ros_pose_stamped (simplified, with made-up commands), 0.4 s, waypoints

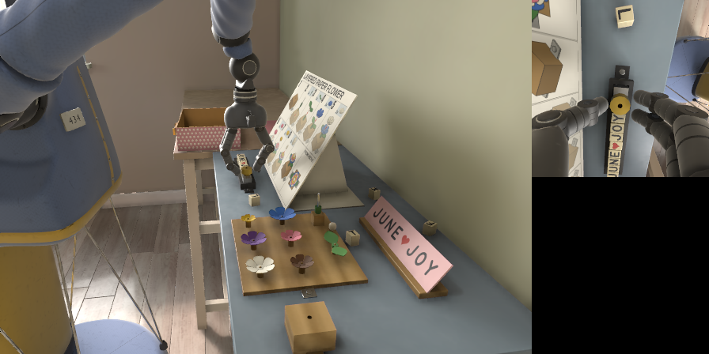R 531 98 860, 0 0 -100, -98 -19 0, 35, tips 0 -29 176, 15 28 178, -15 28 178. Camera 590 -907 1235, -1 93 -38, 100 1 0
pose: {position: {x: 0.5307, y: 0.0980, z: 0.8596}, orientation: {x: 0.771, y: -0.636, z: -0.001, w: 0.001}}
gripper: {position: 0.0345}
thumb: {thumb_x: 0.0000, thumb_y: -0.0292, thumb_z: 0.1763}
index: {index_x: 0.0152, index_y: 0.0280, index_z: 0.1778}
middle: {middle_x: -0.0152, middle_y: 0.0277, middle_z: 0.1781}

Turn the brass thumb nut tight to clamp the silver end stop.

pose: {position: {x: 0.5298, y: 0.0984, z: 0.8596}, orientation: {x: 0.953, y: -0.301, z: 0.002, w: 0.000}}
gripper: {position: 0.0347}
thumb: {thumb_x: 0.0000, thumb_y: -0.0295, thumb_z: 0.1762}
index: {index_x: 0.0152, index_y: 0.0289, index_z: 0.1778}
middle: {middle_x: -0.0152, middle_y: 0.0278, middle_z: 0.1780}
